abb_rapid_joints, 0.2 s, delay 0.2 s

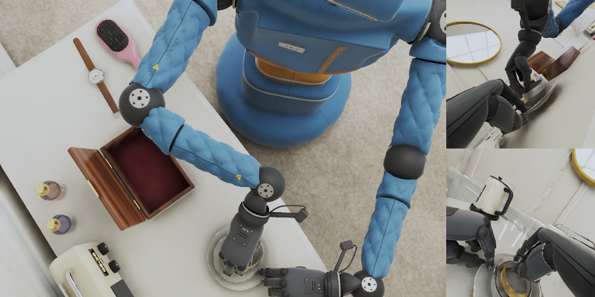R joints 109 22 -93 96 34 -87 100, 710 -85 57, 42 1 -91, 85 -35 39, 0, tips 17 37 123, 24 54 125, 6 53 124, -13 41 59. L joints 77 2 -22 43 96 -69 -76, 728 -20 23, 17 -68 -71, -7 71 -70, 0, tips 16 -39 123, 24 -54 125, 6 -45 65, -13 -42 57. Torso joints 191. Camera 610 -140 1078, -14 -3 -99, -18 98 0
T_ROB_R: MoveAbsJ [109.0,22.0,-93.2,96.1,33.5,-86.9,100.5], vmax, fine, tool0;
T_ROB_R: g_MoveTo 0.0;
T_ROB_R: Set_thumb [17.1,37.1,123.1];
T_ROB_R: Set_index [24.1,54.2,124.6];
T_ROB_R: Set_middle [5.6,53.1,123.7];
T_ROB_R: Set_ring [-13.3,40.5,59.1];
T_ROB_L: MoveAbsJ [77.0,1.8,-22.1,43.0,96.1,-68.7,-76.2], vmax, fine, tool0;
T_ROB_L: g_MoveTo 0.0;
T_ROB_L: Set_thumb [16.5,-38.8,122.7];
T_ROB_L: Set_index [24.1,-53.7,124.9];
T_ROB_L: Set_middle [5.6,-44.8,65.0];
T_ROB_L: Set_ring [-13.5,-42.2,57.5];
Set_torso [191.3];

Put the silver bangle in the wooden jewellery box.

T_ROB_R: MoveAbsJ [113.3,26.7,-89.7,100.4,38.7,-87.5,95.4], vmax, fine, tool0;
T_ROB_R: Set_thumb [18.1,45.9,120.2];
T_ROB_R: Set_index [23.1,47.2,122.6];
T_ROB_R: Set_middle [5.6,50.3,122.5];
T_ROB_R: Set_ring [-13.3,41.5,56.9];
T_ROB_L: MoveAbsJ [77.0,1.7,-22.1,42.9,96.0,-68.7,-76.4], vmax, fine, tool0;
T_ROB_L: Set_thumb [17.5,-44.1,121.0];
T_ROB_L: Set_index [23.4,-47.0,121.7];
T_ROB_L: Set_middle [5.6,-44.8,64.9];
T_ROB_L: Set_ring [-13.3,-42.2,57.4];
